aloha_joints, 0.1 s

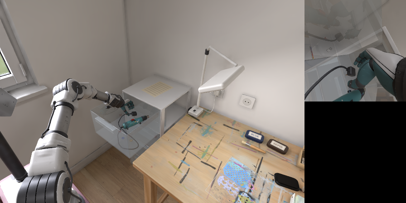R joints -52 69 -30 72 -25 1 35, 979 316 78, 29 -25 -92, 82 56 11, 56, tips 15 11 124, 21 82 126, 4 82 125, -13 83 122. Camera 263 -532 902, 63 54 -56, 65 -76 0
[-0.899, 1.213, -0.528, 1.263, -0.438, 0.015, 0.604, 0.58, 0.015, 0.011, 0.124, 0.021, 0.082, 0.126, 0.004, 0.082, 0.125, -0.013, 0.083, 0.122]

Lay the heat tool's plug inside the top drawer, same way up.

[-1.006, 1.136, -0.616, 1.465, -0.406, -0.074, 0.622, 0.63, 0.015, 0.009, 0.124, 0.021, 0.085, 0.126, 0.004, 0.085, 0.125, -0.013, 0.086, 0.122]
